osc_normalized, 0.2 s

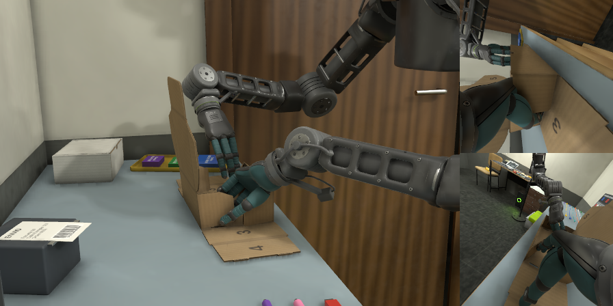R 445 -113 62, -14 -6 -99, -31 95 -1, 96, tips 15 -12 123, 20 102 125, 4 106 126, -13 107 121. L 439 136 19, 69 22 -69, -30 95 0, 0, tips 14 -41 123, 21 -54 124, 5 -54 124, -12 -54 122. Base. Camera 366 1053 349, 6 -97 -21, -100 -6 -2

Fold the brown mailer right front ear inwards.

[-0.002, 0.014, 0.120, 0.006, -0.001, 0.001, -1.00, 0.000, 0.000, 0.000, -0.003, 0.007, -0.002, 0.000, 0.000, 0.000, 0.000, 0.000, 0.000, 0.000, 0.000, 0.000, 0.000, 0.000, 0.000, 1.00, 0.000, 0.000, 0.000, 0.000, 0.000, 0.000, 0.000, 0.000, 0.000, 0.000, 0.000, 0.000, 0.000, 0.000, 0.000]
